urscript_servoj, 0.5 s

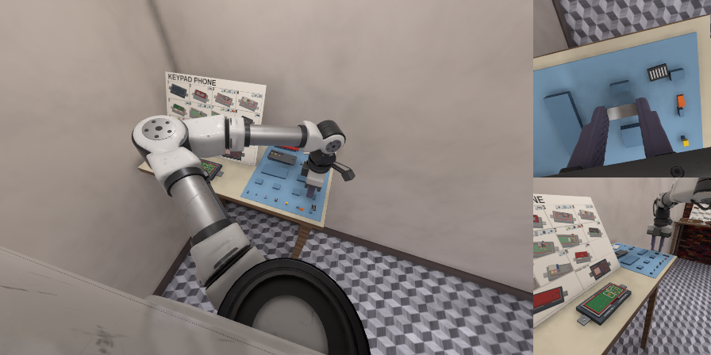R joints -58 103 91 125 80 81 29, 631 -31 34, 0 0 -100, -100 8 0, 30. Torso joints 567. Camera 244 20 531, 62 17 -77, 27 -96 0
servoj([-1.0208, 1.8011, 1.5943, 2.1861, 1.3952, 1.4200, 0.5047])
rq_move(186)
set_torso([0.567])

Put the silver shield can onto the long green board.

servoj([-1.2721, 1.8031, 1.5361, 2.1453, 1.3556, 1.4748, 0.7873])
rq_move(190)
